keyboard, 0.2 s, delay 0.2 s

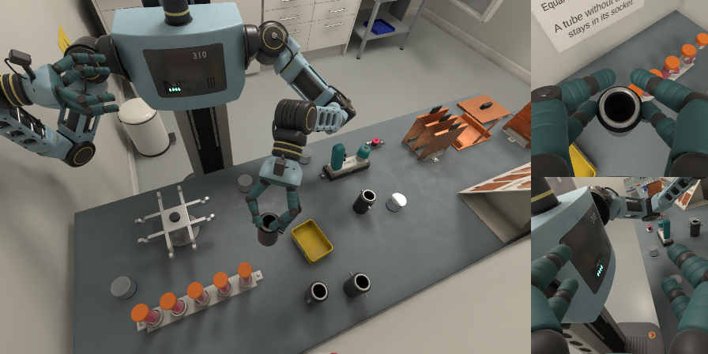R -335 353 480, 90 16 41, 35 29 -89, 85, tips 19 -51 131, 19 51 131, -19 51 131, -19 -51 131. L 25 477 215, -22 58 -78, -96 1 28, 12, tips 19 17 128, 19 -11 127, -19 -28 131, -19 29 131. Base. Camera 1541, 3 82 57, 100 -4 0

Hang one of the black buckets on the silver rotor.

R> x1 L> a46 r11 w7 e4 x1
